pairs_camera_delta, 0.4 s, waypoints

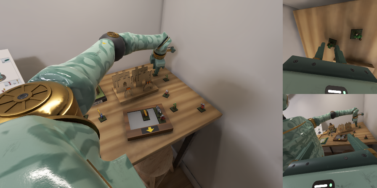R 295 160 97, -72 -42 55, 70 -40 59, 110. L 88 -151 796, -6 48 87, 19 86 -46, 32. Base. Head 55 43. Camera 1327, 0 -73 -68

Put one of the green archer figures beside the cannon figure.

R: position x=+0 y=+0 z=+0 rotation rx=+0.1 ry=+0.0 rz=+0.0 | L: position x=-1 y=+3 z=+7 rotation rx=+0.1 ry=+0.0 rz=-0.1 | base forward=+0 left=+0 turn_left=+0.0
